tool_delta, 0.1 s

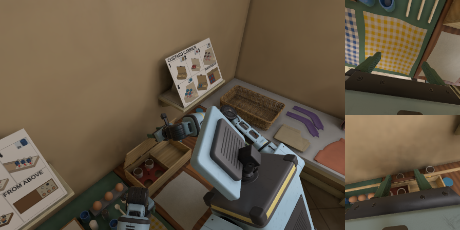R -102 851 851, -61 57 55, 67 0 74, 60. L -130 992 435, 0 100 0, 67 0 75, 110. Base. Camera 1141, 0 65 76, 100 0 0

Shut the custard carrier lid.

R489500491500501499497 L500500500 B500500500
